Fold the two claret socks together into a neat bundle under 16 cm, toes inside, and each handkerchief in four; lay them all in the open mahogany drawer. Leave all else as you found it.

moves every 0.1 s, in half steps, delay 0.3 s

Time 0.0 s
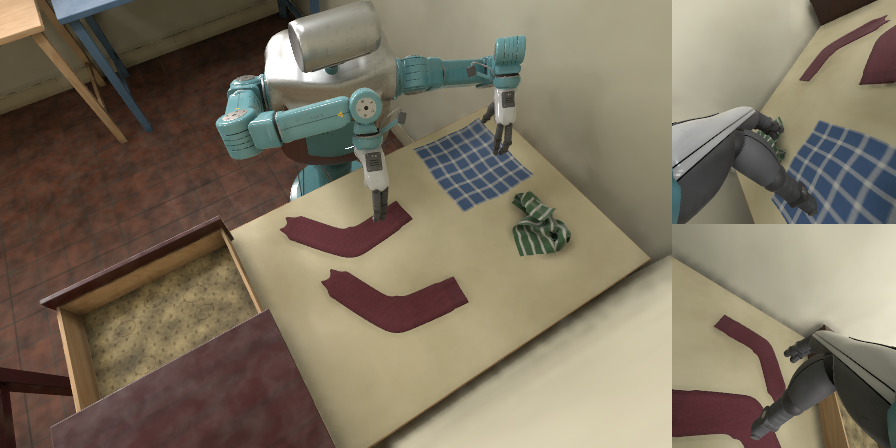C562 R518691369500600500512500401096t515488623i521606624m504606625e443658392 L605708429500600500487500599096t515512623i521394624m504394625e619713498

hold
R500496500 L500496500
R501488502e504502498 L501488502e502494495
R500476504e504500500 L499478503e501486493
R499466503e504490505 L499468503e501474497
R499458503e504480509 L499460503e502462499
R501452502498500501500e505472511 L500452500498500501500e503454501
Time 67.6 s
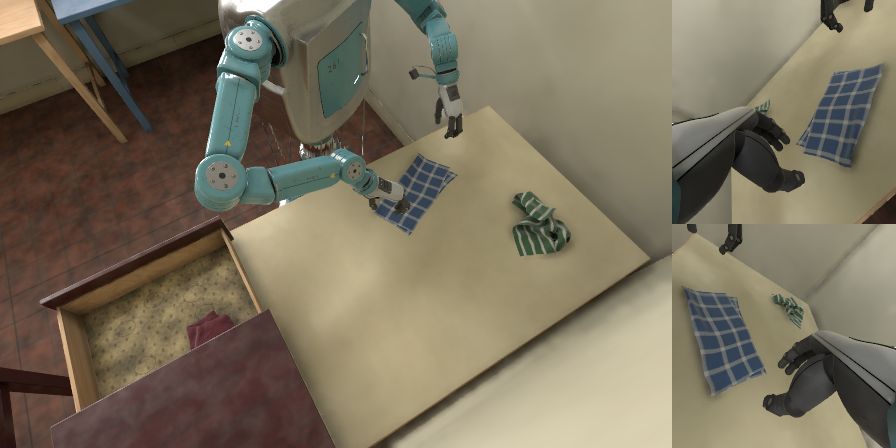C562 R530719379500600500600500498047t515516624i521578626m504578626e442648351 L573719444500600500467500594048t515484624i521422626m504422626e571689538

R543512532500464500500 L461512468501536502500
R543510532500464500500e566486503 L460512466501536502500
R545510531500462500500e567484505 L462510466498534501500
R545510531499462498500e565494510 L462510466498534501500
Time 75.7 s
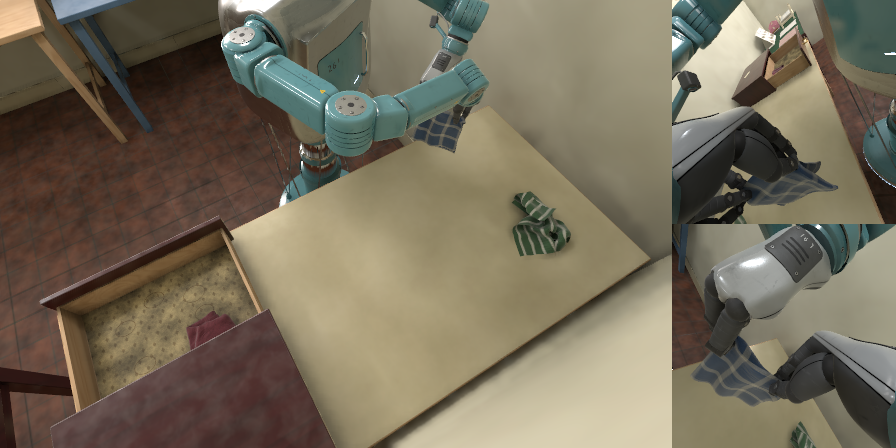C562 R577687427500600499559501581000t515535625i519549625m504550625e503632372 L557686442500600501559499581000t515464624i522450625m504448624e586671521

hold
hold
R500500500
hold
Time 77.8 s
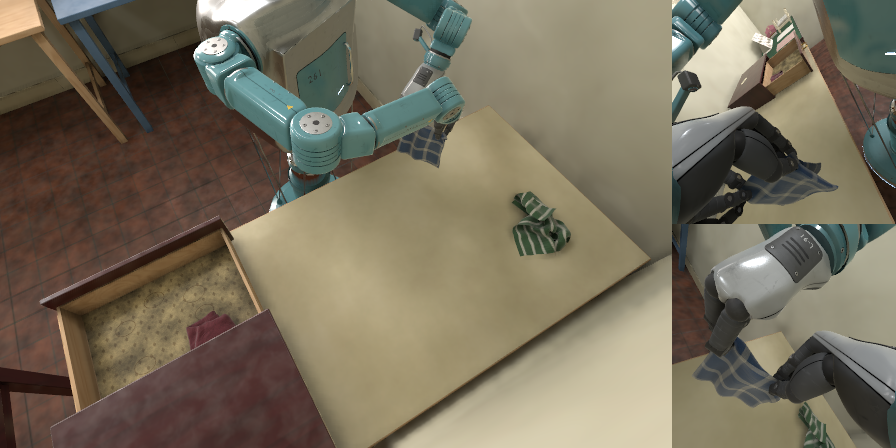C562 R559687411500600499563501578000t515535625i519549625m504550625e479632357 L539687426500600501563500578000t515464624i522450625m504448624e571671501

B483441477
B482438476
B481435475
B481433474
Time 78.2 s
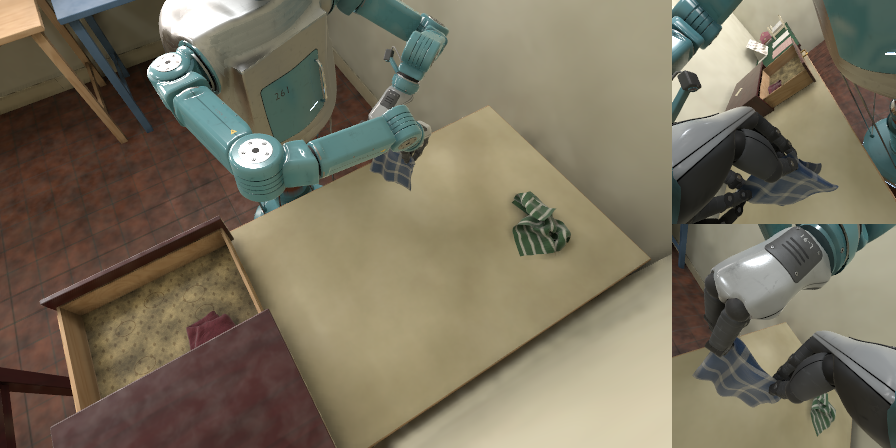C562 R534687390500600500568500573000t515535625i519549625m504550625e450632342 L516687407500600501568500573000t515464624i522450625m504448624e552671479

B481432473
B480432473
B480432473
B481432474
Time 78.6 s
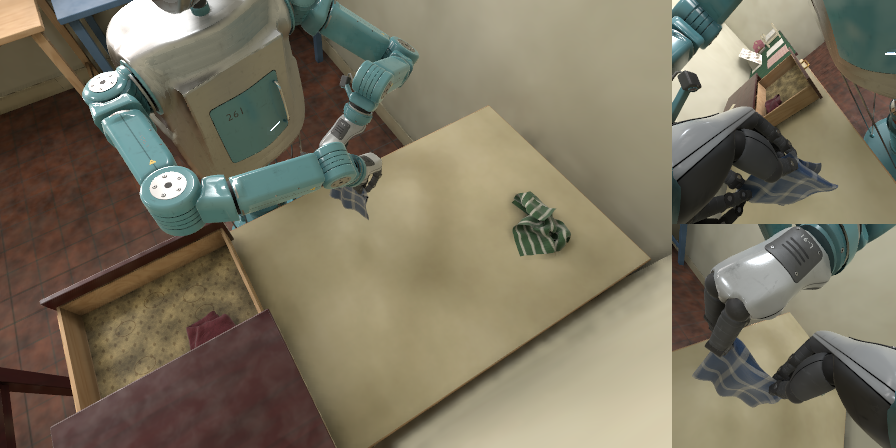C562 R502687368500600500574500568000t515535625i519549625m504550625e414632326 L486687386500600501574500568000t515464624i522450625m504448624e527671455

B481433474
B481436475
B482439476
B484441477
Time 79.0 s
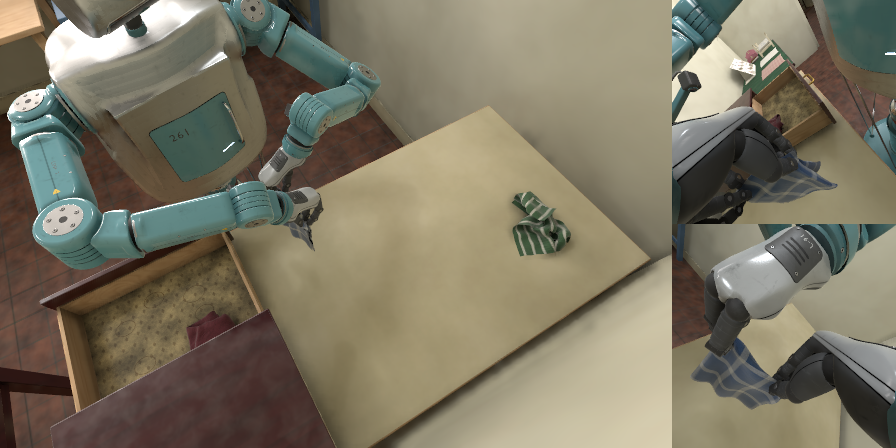C562 R468687347500600500579500561000t515535625i519549625m504550625e377632313 L453687367500600501579499561000t515464624i522450625m504448624e499671432

B485444478
B486449480
B487454482
B488459484
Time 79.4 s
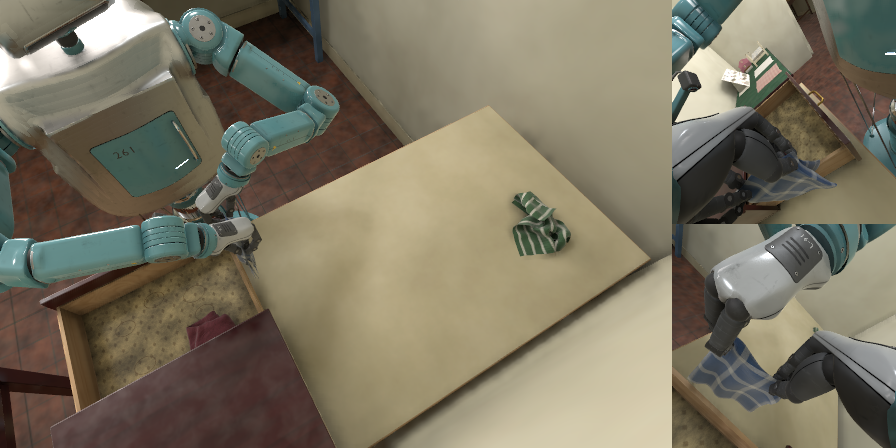C562 R435687331500600500583500555000t515535625i519549625m504550625e343632304 L422687352500600501583499555000t515464624i522450625m504448624e474671414

B490464486
B492469488
B493475491
B495482493
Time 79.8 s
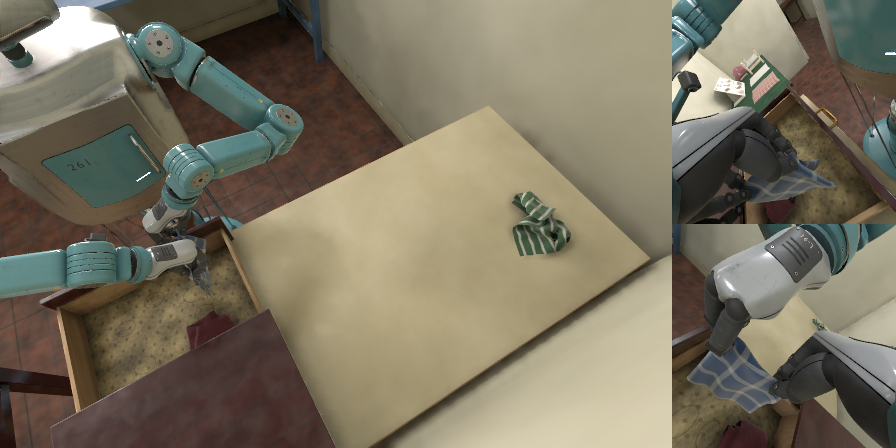C562 R411687321500600500586500551000t515535625i519549625m504550625e318632299 L398687342500600501586499551000t515464624i522450625m504448624e455671402

B497489496
B499495498
hold
hold
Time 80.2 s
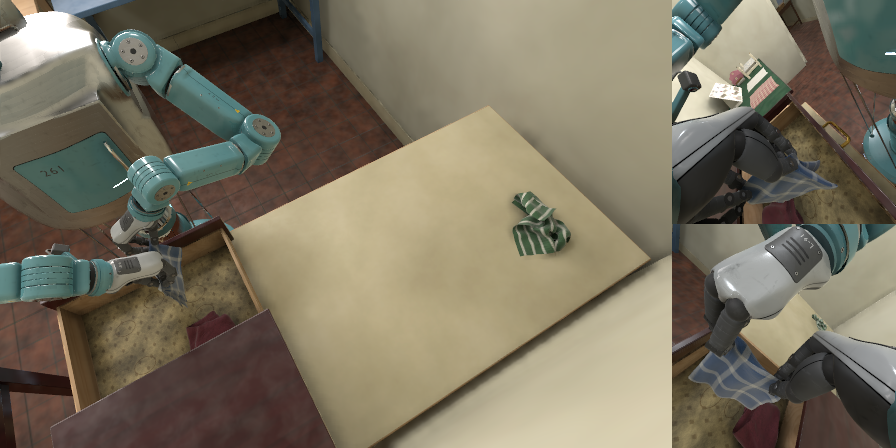C562 R398687316500600500587500549000t515535625i519549625m504550625e307632297 L386686338500600501587499549000t515464624i522450625m504448624e446671397

hold
hold
hold
hold
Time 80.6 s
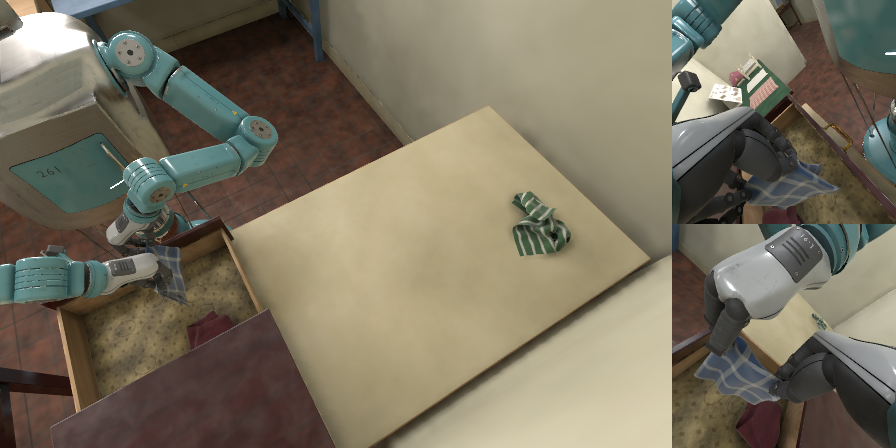C562 R398687316500600500588500548000t515535625i519549625m504550625e307632297 L386687338500600501588500548000t515464624i522450625m504448624e446671397

hold
hold
R500512500 L500512500
R499526498 L499526498
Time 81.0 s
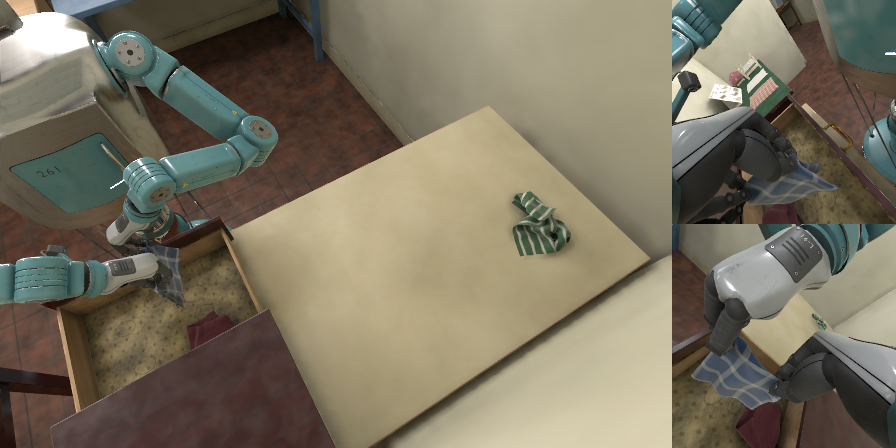C562 R398687316500600500588500548000t515535625i519549625m504550625e307632297 L386687338500600501588500548000t515464624i522450625m504448624e446671397

R500546496 L499548498
R500564494501500497500 L498564496
R498578494503502497500 L498578496500502496500
R493582494502502495500e492548501 L494582496
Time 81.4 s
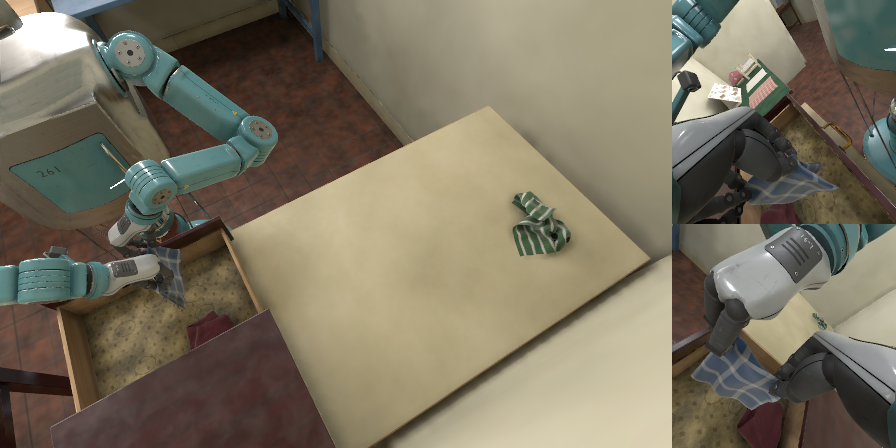C562 R398692316500600500588500548000t515535625i519549625m504550625e307635297 L385692337500600501588500548000t515464624i522450625m504448624e445673399

R485580491503500492500e480548499 L484580492501500493500
R474572485504500490500 L473572487504500490500
R458564476506500489500 L458562476506500489500
R444554469506500489500 L446554468506500489500
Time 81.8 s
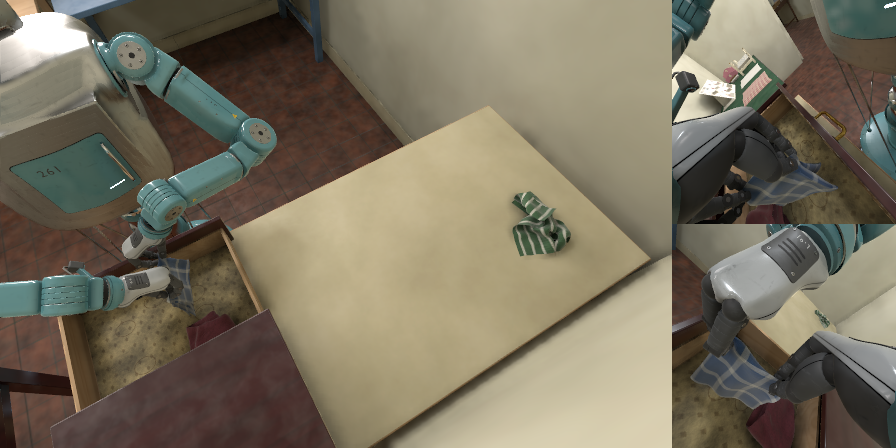C562 R396709314504600502588496548000t515535625i519549625m504550625e305645297 L384709336503600502588496548000t515464624i522450625m504448624e442680402

R436548465504500490500 L436546465504500490500
R433542463505500491500 L432540465503500490500
R433540463506500493500e435532505 L431538463503498492500
R433542463504500494500e440528507 L433540463504500494500
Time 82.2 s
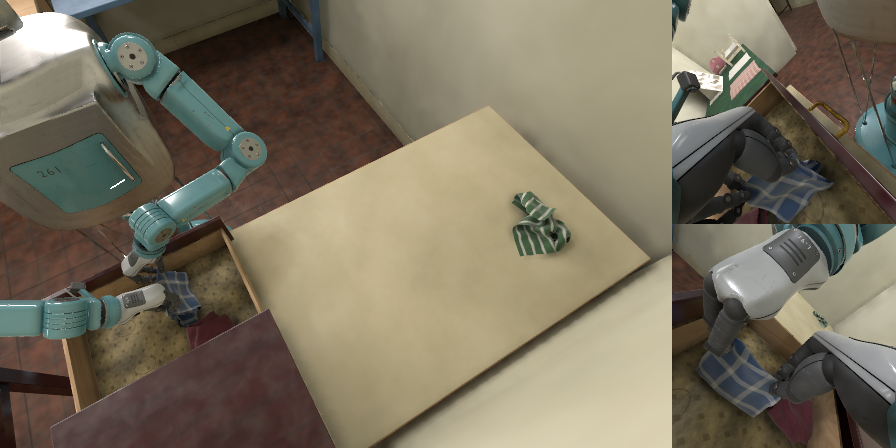C562 R387720309511599506587488547000t515535625i519549625m504549625e292657296 L376720331510599506587488547000t515464624i522450625m504448624e432684392

R436544464502500495500e448530510 L435544462502500495500t502484495
R438548465502500495500e454532514 L436546464502500495500
R443548467502500495500e463530515 L439544467500500496500
R447544470503500497500 L447542472500500496500t502484494i498511495m500504498
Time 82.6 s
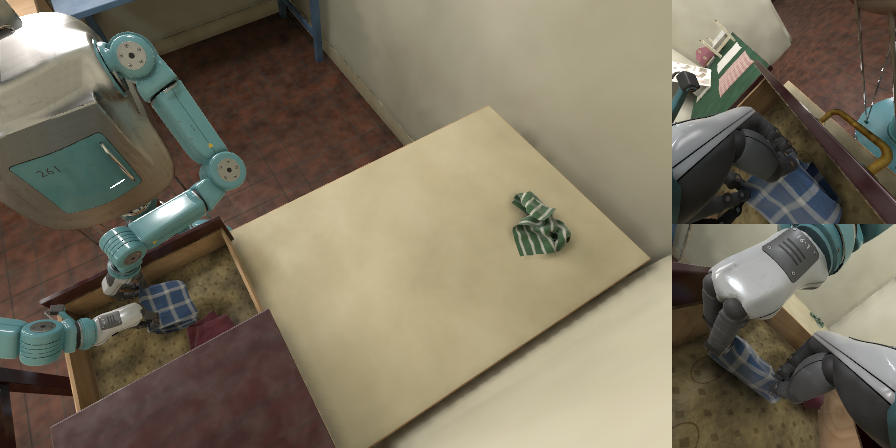C562 R373729302516598509586482547000t515535625i519549625m504549625e279663298 L361729324516598509587482547000t515464624i522450625m504448624e419687382

R460534477501500497500 L461532479
R477522486 L474520485
R489510494 L488510492i499512495m501505498
R497502497500500500500 L495502498500500500500
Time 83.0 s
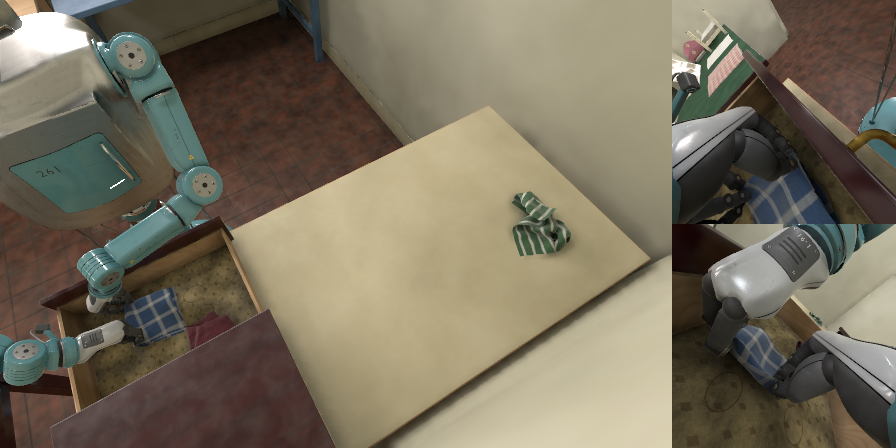C562 R361739295520597511586478546000t516535625i519549625m504549625e272669301 L349739317520597511586477546000t514464624i520450625m504448625e406687376

R500500500 L500500500
hold
Lt503483494
hold
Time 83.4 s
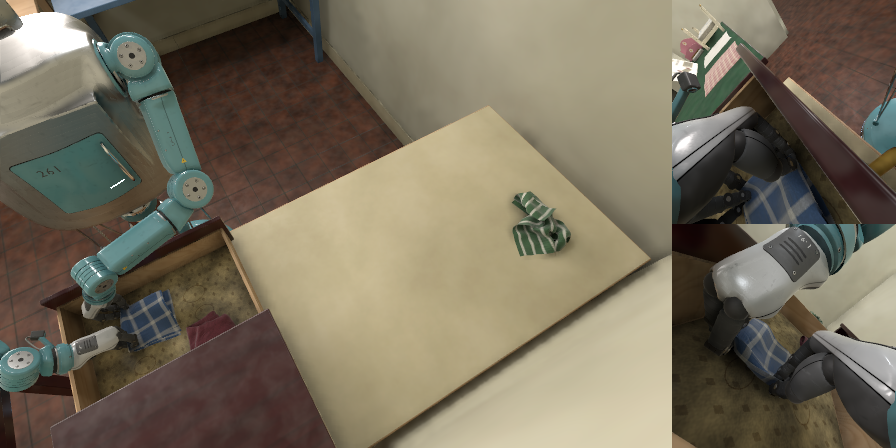C562 R359740294520597510586477547000t516535625i519549625m504549625e272670302 L347740316520597511586477546000t514464624i519450625m504449625e404687375

hold
R502500499
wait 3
Rt501518493i500490496m500497498 Lt503486495i501509496m500502498
R497500499t500506497i502503500m500507500 L497500499t502497498i502497499m500493500
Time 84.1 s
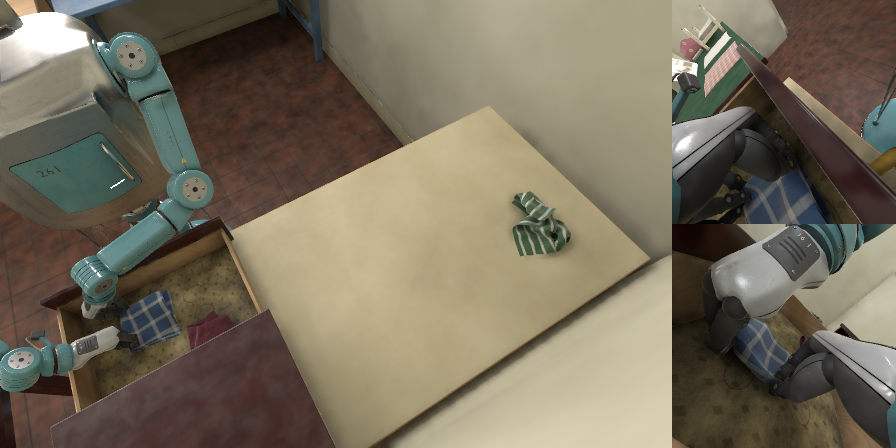C562 R359740294520597510586478547000t515535625i519549625m504549625e272670302 L347740316520597511586478546000t514464624i519450625m504449625e405687375

R491496495498500505500t500493499i502516502m500516501 L492496497498498505500t501509500i502483501m500484501
R485490491496500510500t500487500i502521501m500520501 L484490493495498509500t501514501i501480501m500483501
R481478484492500516500t499485500i500520499m500516500 L477478490492500516500t500515502i500482501m500486501
R475464482489498522500t500492500i500510499m500508500 L472464490488500522500t500508501i500492500m500493500
R481442484489500520500t500497500 L480442493489498520500
R489422489492504516500e489434479 L491424499491496515500
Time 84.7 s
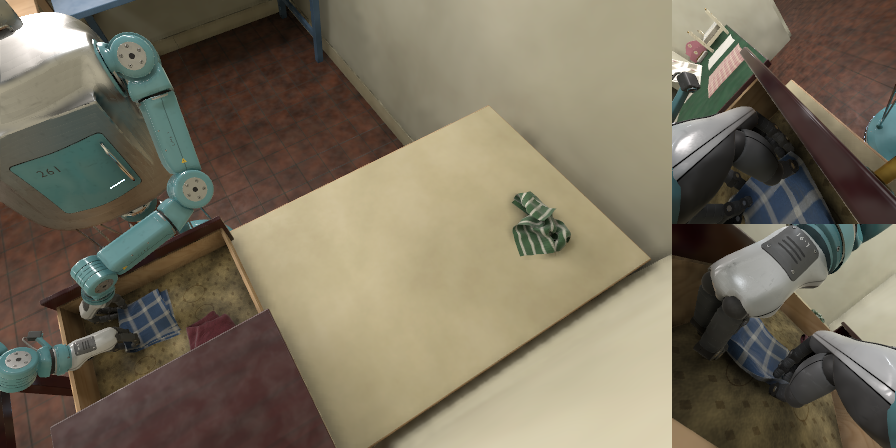C562 R357739293515599508587483547023t515527625i521565627m504566625e271666300 L345739315515598509586482548025t515473624i521433626m504433625e404688376

R495412493496510510500e484434483 L510412509493490509500
R498412496499518507500i500499500e476440488 L532412519496482506500
R499418498499526503500e472448494 L551418529499474503500
R500422500500530500500 L561422533501470502500
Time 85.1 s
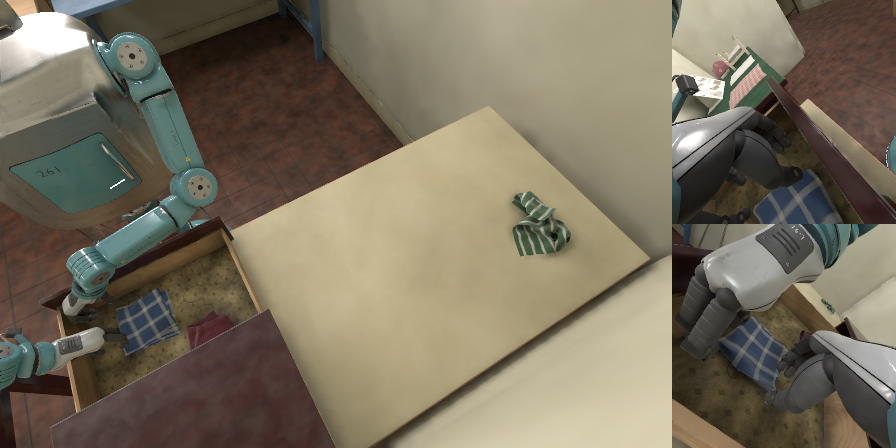C562 R353723289501600501589499545034t515522625i521572626m504571625e268653296 L342723314501600500586499551035t515478625i521429626m504428625e409688377

R500426500500534500500 L565428532500466500500
R501436497501536502500 L567438527502466499500
R504452490502536499500 L569454511502464499500
R509470485502536499500 L569470495502464499500
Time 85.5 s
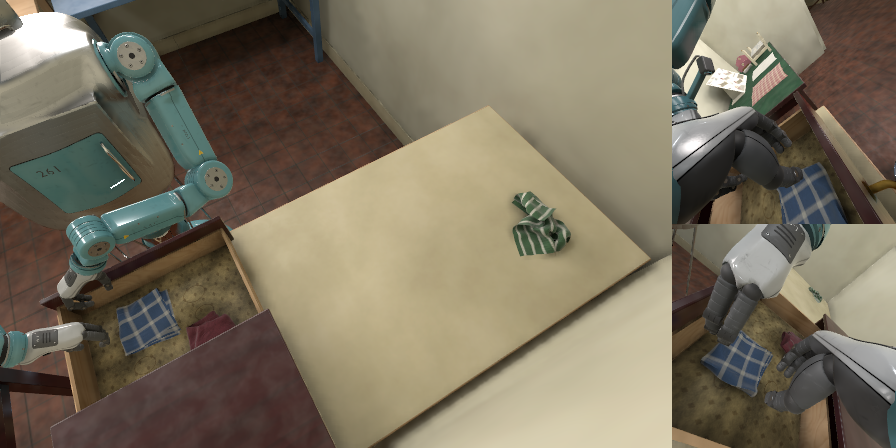C562 R353706289500600500597500525034t515522625i521571626m504571625e262642295 L354706321500600499573501569035t515478625i521429626m504428625e419686382

R510482481502538499500 L571482484502464499500
R511488480500538500500 L573488479500464500500
R513492479500538500500e509484496 L573492477500462500500
R513492479500538500500 L571494478500462500500
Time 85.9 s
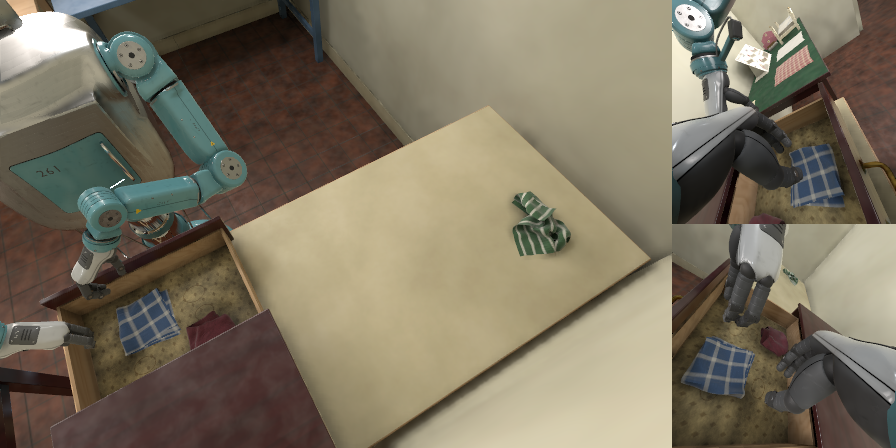C562 R354698286500600500600500498034t515522625i521571626m504571625e260638295 L369698321500600500552500585035t515478625i521429626m504428625e426685386

R511492478500538500500 L571492478499462498500
R511492478500538500500 L573492477499464498500
R511492480500538500500 L570492476500464500500
R511492480500538500500 L572492475500462500500
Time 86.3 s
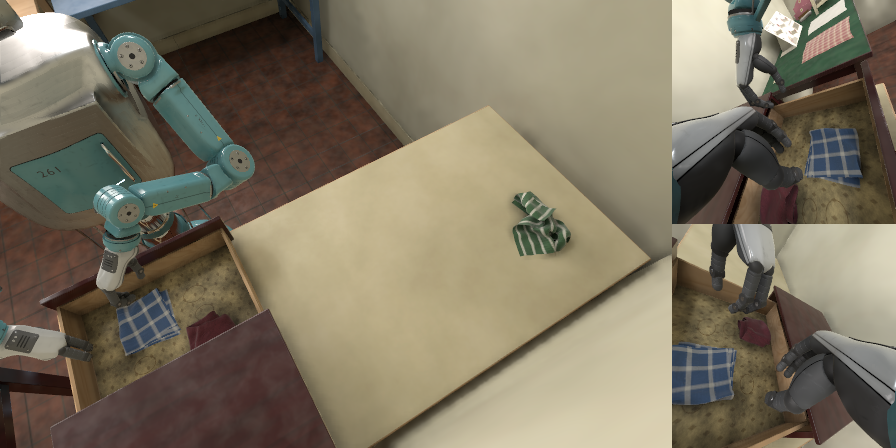C562 R357697281500600500596500470034t515522625i521571626m504571625e262635294 L384697316500600500526500596035t515478625i521429626m504428625e430684389

R511492480500536500500 L573492477500462500500
R511492480500536500500 L571492478499464498500
R511492480500538500500 L571492478499464498500
R511492478500538500500e531492496 L571492478500462500500
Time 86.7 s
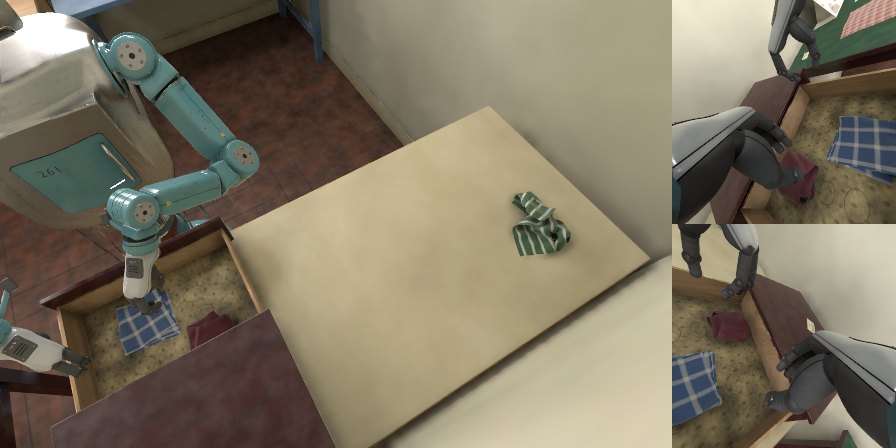C562 R359695278500600500586500448034t515522625i521571626m504571625e266635293 L397695311499600500503500600035t515478625i521429626m504428625e433682389

R511492480500536500500 L569492478500464500500
R510492483498532501500 L563492479500468500500
R507496486498524501500 L548494485499476498500
R505498491500516500500 L530496490499484498500
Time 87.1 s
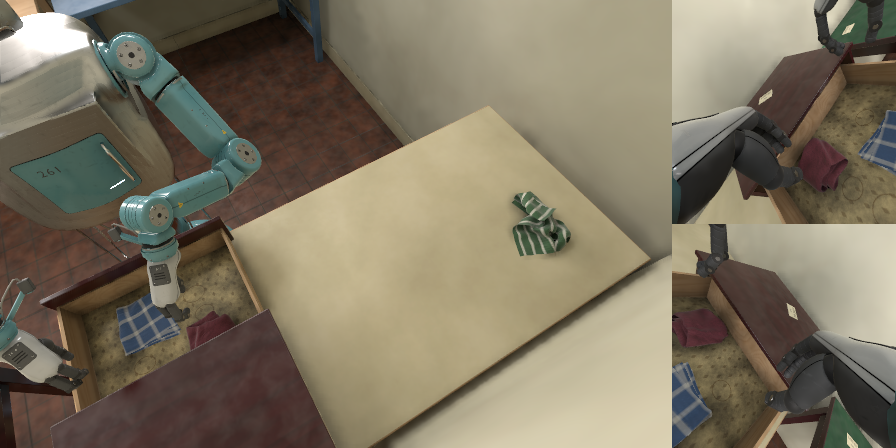C562 R361693273500600501568500427034t515522625i521571626m504571625e272634293 L413693306499600500475500597035t515478625i521429626m504428625e434679388

R503498497
L502500499500498500500
R500500500500500500500 L500500500
hold
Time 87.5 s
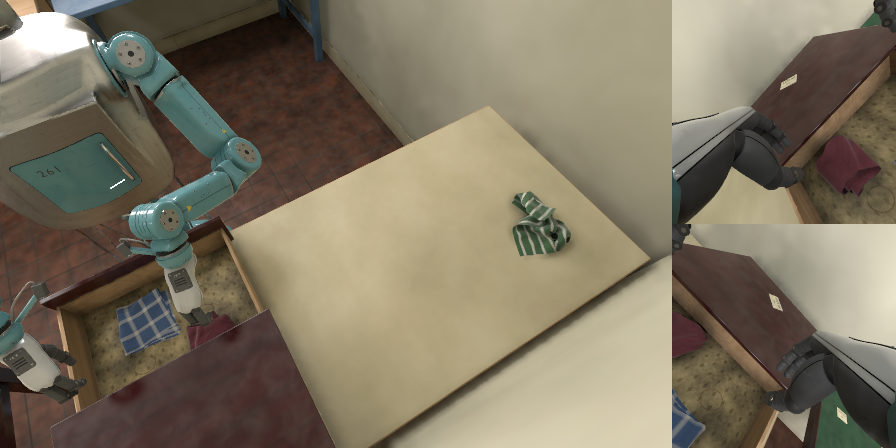C562 R363692271500600500556500417034t515522625i521571626m504571625e276634292 L422692303500600500460500592035t515478625i521429626m504428625e434678387

hold
B501503501
B504508504
B507513507
B509518509
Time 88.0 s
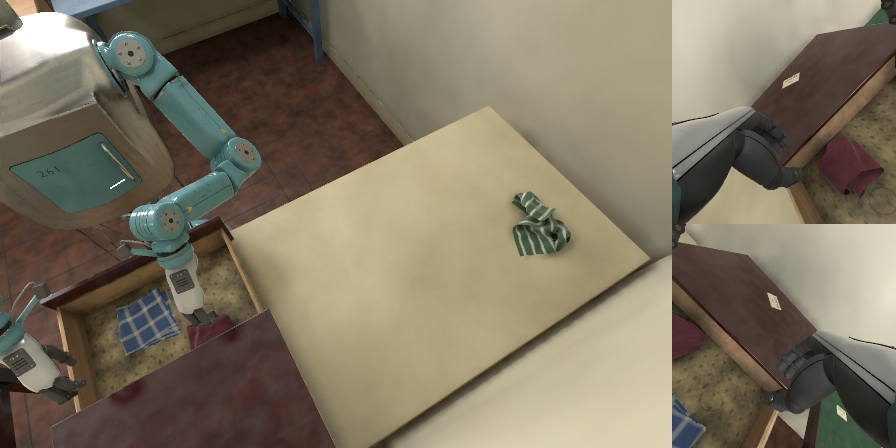C562 R363692271500600500556500417034t515522625i521571626m504571625e276634292 L422692303500600500460500592035t515478625i521429626m504428625e435678387

B511523511
B513528514
B516533517
B518538519
